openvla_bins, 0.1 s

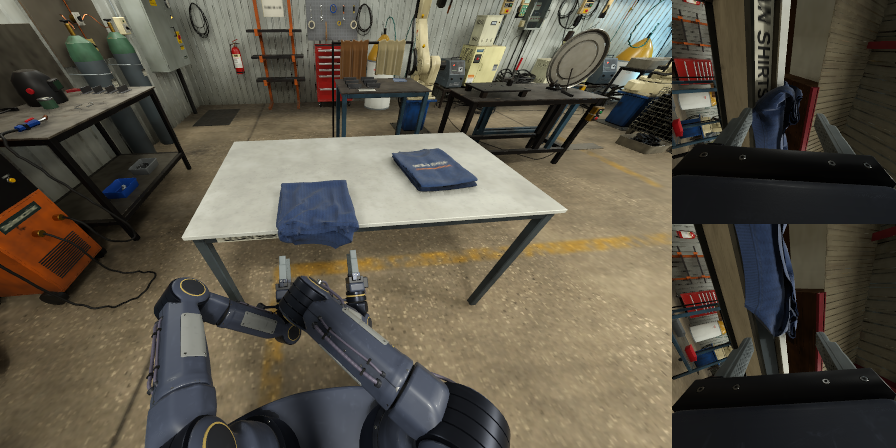R 53 110 784, -9 -96 25, 6 -26 -96, 83. L -175 126 765, -10 -96 25, 6 -25 -97, 83. Base. Camera 1357, 0 -73 -68

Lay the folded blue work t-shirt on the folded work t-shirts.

127 128 132 138 127 129 192 127 127 133 138 127 129 189 128 128 128
